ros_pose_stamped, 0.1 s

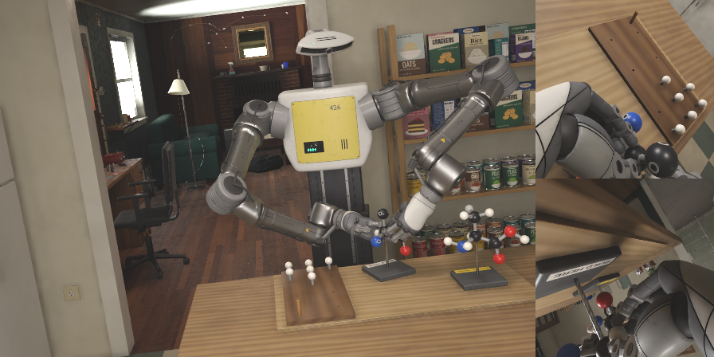R 443 144 115, 90 40 20, -27 84 -47, 11, tips 16 34 133, 26 62 135, 6 62 135, -11 47 60. L 504 182 146, -64 -57 -51, -75 34 56, 14, tips 16 -36 135, 25 -65 135, 6 -67 136, -11 -43 71. Base. Camera 2174 164 648, -97 -18 -19, -16 98 -12
right_pose: {position: {x: 0.4433, y: 0.1445, z: 0.1151}, orientation: {x: -0.280, y: 0.569, z: -0.032, w: 0.773}}
right_gripper: {position: 0.0114}
right_thumb: {thumb_x: 0.0160, thumb_y: 0.0345, thumb_z: 0.1334}
right_index: {index_x: 0.0260, index_y: 0.0621, index_z: 0.1352}
right_middle: {middle_x: 0.0064, middle_y: 0.0620, middle_z: 0.1345}
right_ring: {ring_x: -0.0106, ring_y: 0.0466, ring_z: 0.0602}
left_pose: {position: {x: 0.5043, y: 0.1821, z: 0.1459}, orientation: {x: 0.574, y: -0.654, z: 0.001, w: 0.493}}
left_gripper: {position: 0.0142}
left_thumb: {thumb_x: 0.0161, thumb_y: -0.0356, thumb_z: 0.1346}
left_index: {index_x: 0.0255, index_y: -0.0653, index_z: 0.1354}
left_middle: {middle_x: 0.0064, middle_y: -0.0668, middle_z: 0.1356}
left_ring: {ring_x: -0.0109, ring_y: -0.0435, ring_z: 0.0715}
base: {forward: 0.0000, left: 0.0000, turn_left: 0.000}

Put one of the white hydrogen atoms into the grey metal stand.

right_pose: {position: {x: 0.4486, y: 0.1459, z: 0.1183}, orientation: {x: -0.286, y: 0.568, z: -0.032, w: 0.771}}
right_gripper: {position: 0.0000}
right_thumb: {thumb_x: 0.0179, thumb_y: 0.0642, thumb_z: 0.1214}
right_index: {index_x: 0.0228, index_y: 0.0456, index_z: 0.1287}
right_middle: {middle_x: 0.0061, middle_y: 0.0508, middle_z: 0.1296}
right_ring: {ring_x: -0.0106, ring_y: 0.0467, ring_z: 0.0603}
left_pose: {position: {x: 0.4989, y: 0.1795, z: 0.1444}, orientation: {x: 0.572, y: -0.654, z: -0.001, w: 0.495}}
left_gripper: {position: 0.0122}
left_thumb: {thumb_x: 0.0160, thumb_y: -0.0356, thumb_z: 0.1336}
left_middle: {middle_x: 0.0069, middle_y: -0.0624, middle_z: 0.1346}
left_ring: {ring_x: -0.0110, ring_y: -0.0435, ring_z: 0.0715}
base: {forward: -0.0001, left: 0.0002, turn_left: 0.000}
